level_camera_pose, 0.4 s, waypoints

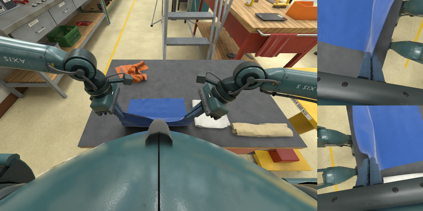R 119 378 225, -53 84 -7, 1 9 100, 3. L -142 378 230, 20 98 -7, 1 -8 -100, 2. Base. Head 0 54. Camera 1300, 0 81 58, 100 0 0
R530595306447584493501509600003 L464595308520598493501492400002 B500500500 E500500

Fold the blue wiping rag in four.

R530595306447584493501509600006 L464595307520598492501492400002
